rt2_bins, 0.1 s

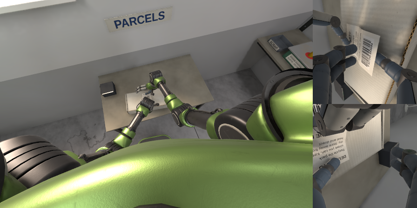R 546 18 943, 2 74 -67, 1 67 74, 87, tips 0 -52 146, 12 52 147, -12 52 147. L 463 -11 922, 70 -2 -72, -72 1 -70, 26, tips 0 22 146, 12 -21 147, -12 -22 146. Base. Head -12 69. Camera 87 -11 1814, 35 -7 -93, -20 -98 0

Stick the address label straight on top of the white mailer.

0 128 128 128 128 128 128 65 128 128 128 128 128 128 128 128 128 128 128 128 128 128 128 202 128 129 127 128 127 128 128 127 128 128 128 128 128 128
